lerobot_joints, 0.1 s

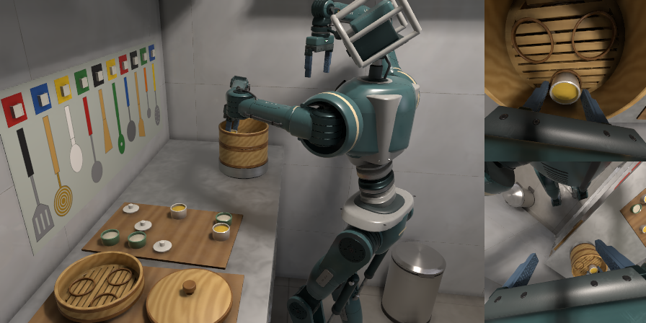R joints 146 30 -95 107 -37 98 -101, 277 -79 451, 0 0 -100, 0 100 0, 110. L joints 91 5 -91 55 -98 86 -111, 603 31 169, 16 6 -99, -32 95 0, 62. Torso joints 449. Base. Camera -447 1100 711, 62 -67 -41, -73 -68 1
{"right_j1.pos": 145.7, "right_j2.pos": 29.9, "right_j3.pos": -95.1, "right_j4.pos": 107.2, "right_j5.pos": -37.0, "right_j6.pos": 97.6, "right_j7.pos": -101.1, "right_grip.pos": 100, "left_j1.pos": 90.6, "left_j2.pos": 4.9, "left_j3.pos": -91.3, "left_j4.pos": 54.9, "left_j5.pos": -98.1, "left_j6.pos": 85.9, "left_j7.pos": -110.9, "left_grip.pos": 56, "t1.pos": 448.7, "forward.pos": 0.0, "left.pos": 0.0, "turn_left.pos": 0.0}

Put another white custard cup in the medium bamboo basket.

{"right_j1.pos": 145.7, "right_j2.pos": 29.9, "right_j3.pos": -95.1, "right_j4.pos": 107.2, "right_j5.pos": -37.0, "right_j6.pos": 97.6, "right_j7.pos": -101.1, "right_grip.pos": 100, "left_j1.pos": 93.8, "left_j2.pos": 5.1, "left_j3.pos": -89.8, "left_j4.pos": 54.9, "left_j5.pos": -96.4, "left_j6.pos": 89.1, "left_j7.pos": -111.5, "left_grip.pos": 62, "t1.pos": 448.8, "forward.pos": 0.0, "left.pos": 0.0, "turn_left.pos": 0.0}
